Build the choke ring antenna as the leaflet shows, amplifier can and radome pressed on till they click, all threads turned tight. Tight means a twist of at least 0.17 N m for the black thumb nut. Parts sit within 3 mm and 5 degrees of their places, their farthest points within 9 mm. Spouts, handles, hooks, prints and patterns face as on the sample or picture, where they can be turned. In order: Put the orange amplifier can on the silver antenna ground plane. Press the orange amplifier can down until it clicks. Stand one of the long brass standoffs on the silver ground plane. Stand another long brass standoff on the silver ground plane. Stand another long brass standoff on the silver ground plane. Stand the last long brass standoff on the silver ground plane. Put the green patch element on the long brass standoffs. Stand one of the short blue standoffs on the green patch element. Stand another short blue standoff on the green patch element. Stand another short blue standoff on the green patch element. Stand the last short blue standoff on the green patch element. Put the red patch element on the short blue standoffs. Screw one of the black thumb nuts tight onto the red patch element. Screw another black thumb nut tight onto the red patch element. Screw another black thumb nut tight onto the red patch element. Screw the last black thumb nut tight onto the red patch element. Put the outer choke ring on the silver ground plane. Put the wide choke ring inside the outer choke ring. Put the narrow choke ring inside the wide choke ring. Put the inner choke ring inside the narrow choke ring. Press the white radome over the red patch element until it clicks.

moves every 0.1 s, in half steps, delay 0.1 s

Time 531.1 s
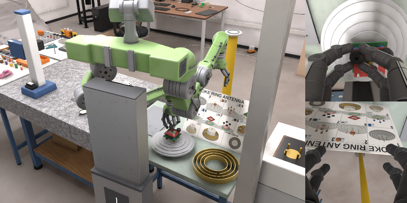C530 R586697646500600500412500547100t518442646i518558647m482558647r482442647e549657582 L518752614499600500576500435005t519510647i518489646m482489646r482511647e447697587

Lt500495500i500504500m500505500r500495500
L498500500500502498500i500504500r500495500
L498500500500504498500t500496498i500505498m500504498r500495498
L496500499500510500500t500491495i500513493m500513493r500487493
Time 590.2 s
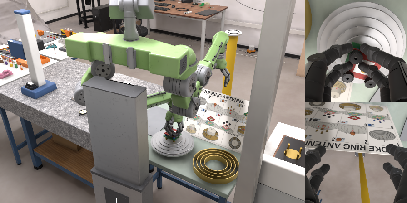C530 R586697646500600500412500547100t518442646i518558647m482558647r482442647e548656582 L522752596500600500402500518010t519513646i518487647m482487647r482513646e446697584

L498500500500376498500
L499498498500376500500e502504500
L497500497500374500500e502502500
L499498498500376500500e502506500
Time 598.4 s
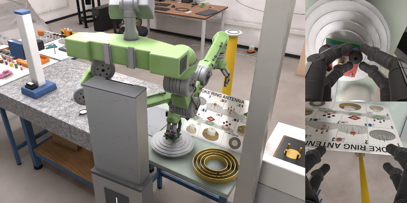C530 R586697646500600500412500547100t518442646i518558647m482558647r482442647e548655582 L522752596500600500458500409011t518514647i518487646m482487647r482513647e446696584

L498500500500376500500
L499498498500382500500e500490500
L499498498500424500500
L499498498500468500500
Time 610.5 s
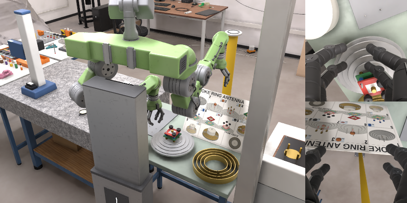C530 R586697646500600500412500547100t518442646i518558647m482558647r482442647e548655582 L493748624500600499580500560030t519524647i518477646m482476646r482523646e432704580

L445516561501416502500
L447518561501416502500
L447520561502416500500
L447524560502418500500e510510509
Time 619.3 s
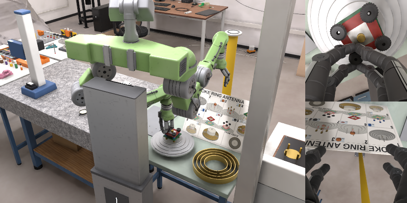C530 R586697646500600500412500547100t518442646i518558647m482558647r482442647e549657582 L511752603500600500531500405000t519503646i518493646m482496646r482506646e438702583

L498500500500620500500t500480489i500529482m500528482r500472483
Re501498502 L498498500500620500500t500479487i500532479m500531479r500469480e508522502
L499500498500618500500t500478486i500533478m500532478r500468479
L499500498500618500500
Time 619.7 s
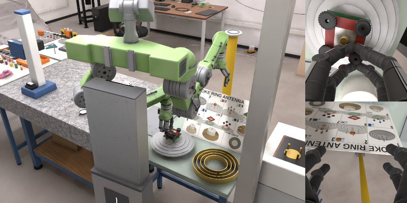C530 R586697646500600500412500547100t518442646i518558647m482558647r482442647e549657582 L511752603500600500449500414000t519502646i518493646m482496646r482506646e439706583

L499498498500620500500
L500498498500620500500
L500500498500620500500t499478486e506506501
L499500498500620500500
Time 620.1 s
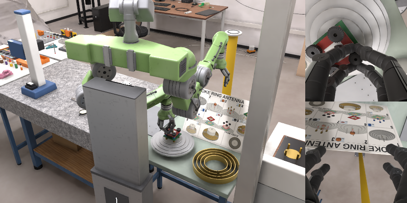C530 R586697646500600500412500547100t518442646i518558647m482558647r482442647e549657582 L511752603500600500404500470000t519502646i518493646m482496646r482506646e440710583

L499500498500620500500e502504500
L499498498500620500500e504502501
L499498498500620500500e504498501
L499500498500620500500
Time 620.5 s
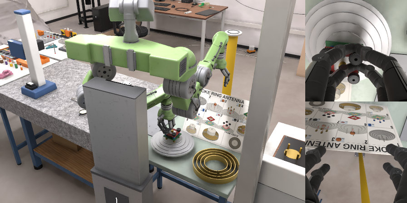C530 R586697646500600500412500547100t518442646i518558647m482558647r482442647e549657582 L511752603500600500420500560000t519502646i518493646m482496646r482506646e440711584

L499500498500620500500e504500501
L499498498500622500500
L499498498500622500500
L499500498500620500500
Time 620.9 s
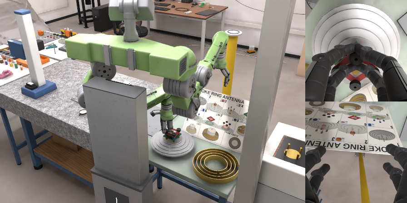C530 R586697646500600500412500547100t518442646i518558647m482558647r482442647e549657582 L511752603500600500493500600000t519502646i518493646m482496646r482506646e440711584

L499500498500620498500
L499498498500620498500
L499498498500620500500
L499500498500620500500
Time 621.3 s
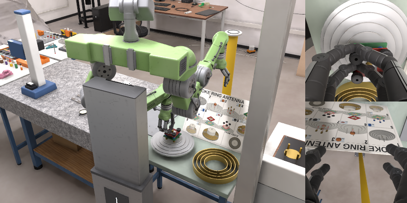C530 R586697646500600500412500547100t518442646i518558647m482558647r482442647e549657582 L511752603500600500570500572000t519502646i518493646m482496646r482506646e441715584

L499500498500620500500
L499498498500620500500
L499498498500620500500
L497498497500620498500
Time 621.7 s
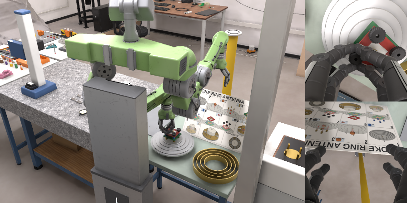C530 R586697646500600500412500547100t518442646i518558647m482558647r482442647e549657582 L511752603500600499600500495000t519502646i518493646m482496646r482506646e442717584

L497498497500612498500
L499500498500572500500
L499500498500528500500
L499498498500506500500t500480488i500530481m500529481r500471482
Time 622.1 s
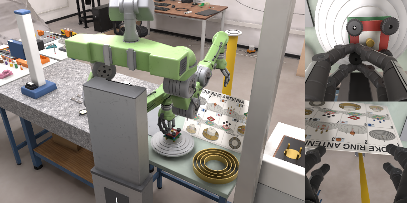C530 R586697646500600500412500547100t518442646i518558647m482558647r482442647e549657582 L511752603500600500577500437000t519502646i518493646m482496646r482506646e442717584

Lt500485491i500525486m500523486r500476487
Lt500482489i500528483m500526483r500473484
Lt499485491i500524486m500523486r500477487
L499500498500498500500t499491494i500518490m500516490r500483491
L499500498500488500500t499502499i500505497m500502497r500496497
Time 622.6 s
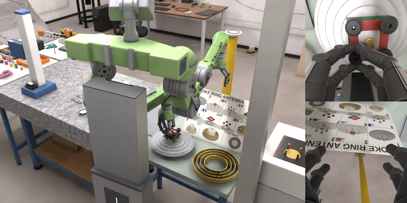C530 R586697646500600500412500547100t518442646i518558647m482558647r482442647e549657582 L511752603500600500577500436000t519502646i518493646m482496646r482506646e442717584

L499498498500448500500t500510501i500495500m500492500r500506500
L496498499500404500500t500509501i500494501m500492501r500507501
L496498499502382500500
L498500500502376500500i500496501m500496501
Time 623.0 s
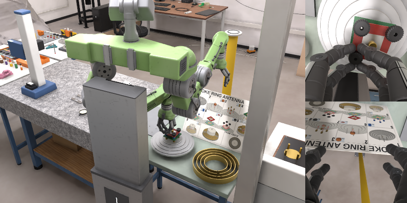C530 R586697646500600500412500547100t518442646i518558647m482558647r482442647e549657582 L512752603500600499594500466004t519510646i518490646m482491646r482510646e442715584

L499500498500376500500
L498500500500376500500
L498498500500376500500
L498498500500376500500
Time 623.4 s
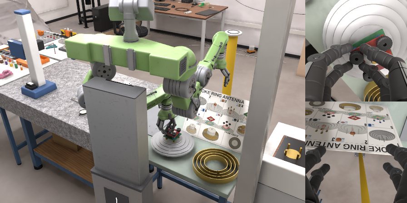C530 R586697646500600500412500547100t518442646i518558647m482558647r482442647e549657582 L511752603500600499586501550010t519513646i518487647m482487647r482513647e440711584

L499498498502376500500
L499500498502376500500r500503501
L500500498500374498500r500504501
L500500500500376498500
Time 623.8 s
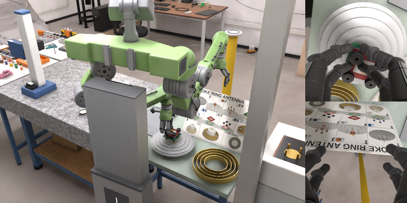C530 R586697646500600500412500547100t518442646i518558647m482558647r482442647e549657582 L511752603500600500527500596010t519513646i518486647m482487647r482511646e439706583

L498500500500376500500r500501500
L496500499500376500500
L497498497500376500500r500499500
L498498500500376500500e500486500
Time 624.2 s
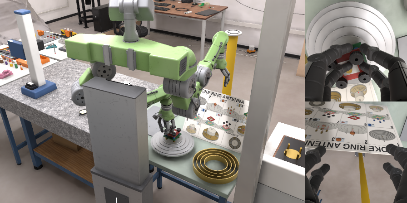C530 R586697646500600500412500547100t518442646i518558647m482558647r482442647e549657582 L511752603500600500443500582010t519513646i518486647m482486647r482514647e438701583

L501498504500374500500m500504499e504494501
L505498515502372500500m500508498e506500501
L507502516500372500500m500509497r500496499e504502501
L501502506500372500500m500507497e500504500
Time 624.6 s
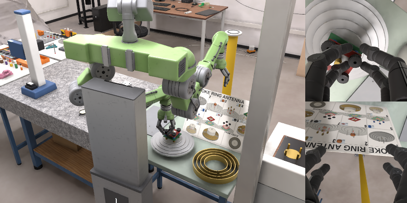C530 R585696645500600500412500547100t518442646i518558647m482558647r482442647e549657582 L511751601500600500401500510010t519513646i518486647m482482648r482515647e438699583

L498500500500374498500m500501500r500499500e498500500
L496496493500374498500e500500500
L494498492500376500500m500498501e500500500
L497500495500376500500e504502501
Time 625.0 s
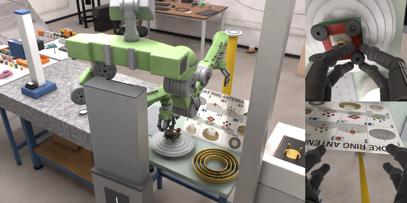C530 R586697647500600500412500547100t518442646i518558647m482558647r482442647e549657582 L512752604500600500430500429006t519513646i518491645m482489646r482513647e437699583

L500502500500374500500i500496501m500499500e504500501
L501500502500374500500i500499500e502500500
L500500502500376500500e502498500
L498498500500384500500e502498500
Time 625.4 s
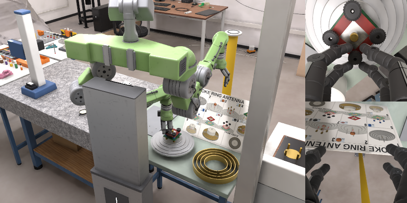C530 R586697646500600500412500547100t518442646i518558647m482558647r482442647e549657582 L511752603500600500522500402011t519513646i518486647m482487646r482513647e438699583

L497498495500424500500
L497498497
L498500501502494500500
hold
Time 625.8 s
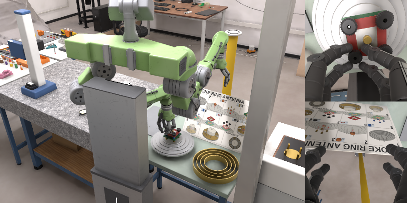C530 R586697646500600500412500547100t518442646i518558647m482558647r482442647e549657582 L511752603500600500569500428013t518515647i518486647m482487646r482513647e437699583

L502498500500500500500t500498500
hold
L500498498t500501500
Lt501498500i500503500m500502500r500497500
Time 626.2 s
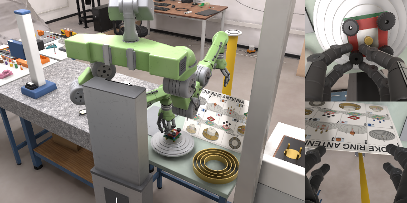C530 R586697646500600500412500547100t518442646i518558647m482558647r482442647e549657582 L511752603500600500570500429009t518511646i518486647m482487646r482513647e438699583

Lt500496500i500505500m500505500r500494500
Li500505500
L498500500500502500500t500496501i500505500m500505500r500494500
L498500500t500496500i500505500m500505500r500495500
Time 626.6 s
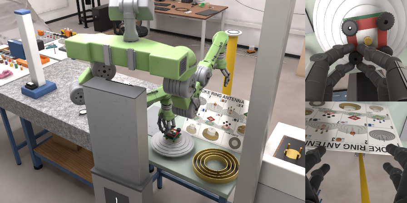C530 R586697646500600500412500547100t518442646i518558647m482558647r482442647e549657582 L511752603500600500570500428002t518508646i518490647m482490647r482509647e438699583

L499500498500502500500t500499500i500501500m500501500r500498500
L499498498500504500500t500492496i500512495m500512495r500487494
L497498497500510500500t500487494i500518491m500519491r500481490
L498500500500522500500m500518491
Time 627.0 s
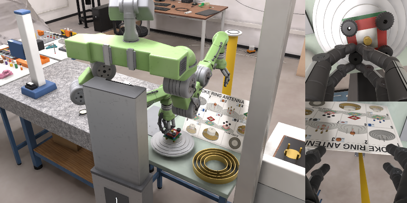C530 R586697646500600500412500547100t518442646i518558647m482558647r482442647e549657582 L511752603500600500568500427000t518506646i518493647m482493647r482505647e438699583

L499500498500558500500t500487494i500518491m500519491r500481490
L499498498500596498500
Re501498502 L498498500500618498500t500486492i500522488m500521488r500477487e504524501
L498500500500624500500t500484491i500525486m500525486r500474485
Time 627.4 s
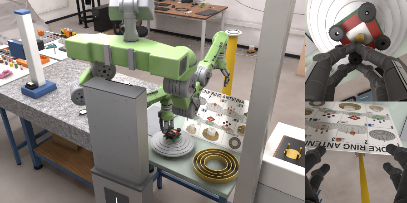C530 R586697646500600500412500547100t518442646i518558647m482558647r482442647e549657582 L511752603500600500526500403000t519504646i518494646m482494646r482505647e438700583

L498500500500624500500t500481489i500528483m500528483r500471482
L499498498500624500500t500479487i500531480m500530480r500468479
Re502500500 L499498498500622500500t500477486i500534477m500533477r500466476e508524502
L499498498500624500500m500533478
